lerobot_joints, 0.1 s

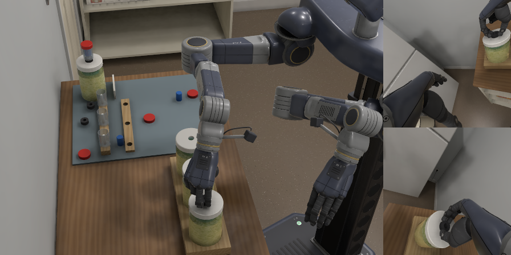R joints 17 92 -83 78 76 -63 23, 565 39 1044, 0 0 -100, 76 65 0, 19, tips 14 28 124, 24 60 126, 6 63 125, -10 43 56, -22 41 51. L joints -59 82 55 137 -79 -98 -51, 355 238 1084, 0 0 -100, -94 -34 0, 96, tips 15 12 123, 21 -106 124, 4 -106 125, -13 -107 122, -28 -104 102. Torso joints 586. Base. Camera 1106 815 2158, -40 -62 -67, -84 54 0
{"right_j1.pos": 16.9, "right_j2.pos": 92.0, "right_j3.pos": -82.8, "right_j4.pos": 78.3, "right_j5.pos": 76.4, "right_j6.pos": -63.3, "right_j7.pos": 23.4, "right_grip.pos": 20, "right_thumb_x.pos": 14.5, "right_thumb_y.pos": 27.8, "right_thumb_z.pos": 123.9, "right_index_x.pos": 24.1, "right_index_y.pos": 60.4, "right_index_z.pos": 125.5, "right_middle_x.pos": 5.8, "right_middle_y.pos": 63.4, "right_middle_z.pos": 125.5, "right_ring_x.pos": -10.3, "right_ring_y.pos": 42.9, "right_ring_z.pos": 55.9, "right_little_x.pos": -21.8, "right_little_y.pos": 41.4, "right_little_z.pos": 51.1, "left_j1.pos": -58.8, "left_j2.pos": 81.5, "left_j3.pos": 55.3, "left_j4.pos": 137.1, "left_j5.pos": -78.8, "left_j6.pos": -98.1, "left_j7.pos": -50.6, "left_grip.pos": 100, "left_thumb_x.pos": 15.1, "left_thumb_y.pos": 12.0, "left_thumb_z.pos": 123.1, "left_index_x.pos": 21.1, "left_index_y.pos": -105.7, "left_index_z.pos": 124.2, "left_middle_x.pos": 4.0, "left_middle_y.pos": -106.2, "left_middle_z.pos": 125.3, "left_ring_x.pos": -12.5, "left_ring_y.pos": -106.9, "left_ring_z.pos": 121.5, "left_little_x.pos": -28.1, "left_little_y.pos": -104.4, "left_little_z.pos": 102.2, "t1.pos": 585.7, "forward.pos": 0.0, "left.pos": 0.0, "turn_left.pos": 0.0}

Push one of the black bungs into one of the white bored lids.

{"right_j1.pos": 12.7, "right_j2.pos": 94.7, "right_j3.pos": -86.1, "right_j4.pos": 80.4, "right_j5.pos": 65.3, "right_j6.pos": -70.9, "right_j7.pos": 52.7, "right_grip.pos": 4, "right_thumb_x.pos": 15.4, "right_thumb_y.pos": 37.3, "right_thumb_z.pos": 121.5, "right_index_x.pos": 22.9, "right_index_y.pos": 54.5, "right_index_z.pos": 123.6, "right_middle_x.pos": 5.8, "right_middle_y.pos": 58.4, "right_middle_z.pos": 123.5, "right_ring_x.pos": -10.1, "right_ring_y.pos": 42.3, "right_ring_z.pos": 56.1, "right_little_x.pos": -21.4, "right_little_y.pos": 41.4, "right_little_z.pos": 51.1, "left_j1.pos": -58.7, "left_j2.pos": 81.4, "left_j3.pos": 55.5, "left_j4.pos": 137.1, "left_j5.pos": -78.7, "left_j6.pos": -98.1, "left_j7.pos": -50.6, "left_grip.pos": 100, "left_thumb_x.pos": 15.1, "left_thumb_y.pos": 12.0, "left_thumb_z.pos": 123.1, "left_index_x.pos": 21.1, "left_index_y.pos": -105.7, "left_index_z.pos": 124.2, "left_middle_x.pos": 4.0, "left_middle_y.pos": -106.2, "left_middle_z.pos": 125.3, "left_ring_x.pos": -12.5, "left_ring_y.pos": -106.9, "left_ring_z.pos": 121.5, "left_little_x.pos": -28.1, "left_little_y.pos": -104.4, "left_little_z.pos": 102.2, "t1.pos": 586.1, "forward.pos": 0.0, "left.pos": -0.1, "turn_left.pos": 0.0}
